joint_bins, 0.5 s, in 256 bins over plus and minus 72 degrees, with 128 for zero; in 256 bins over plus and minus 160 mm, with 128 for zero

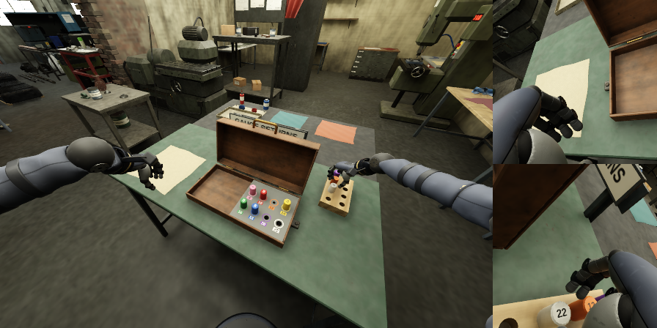R joints 76 57 -96 65 102 -34 -18, 646 -413 112, 0 0 -100, 94 34 0, 39, tips 15 20 124, 24 74 125, 6 74 126, -10 41 66, -22 39 60. L joints 83 74 -81 123 61 -69 53, 500 302 274, 0 0 -100, -100 0 0, 34, tips 15 -22 124, 21 -72 125, 4 -71 125, -13 -73 122, -28 -74 109. Torso joints 822. Base. Head 0 42. Camera 133 0 681, 74 0 -67, 0 -100 0

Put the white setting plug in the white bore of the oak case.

120 124 131 121 131 132 121 104 128 128 128 128 128 128 128 128 128 128 128 128 128 128 128 128 128 128 128 128 128 128 91 128 128 128 128 128 128 128 128 128 128 128 128 128 128 128 128 128 128 128 128 128
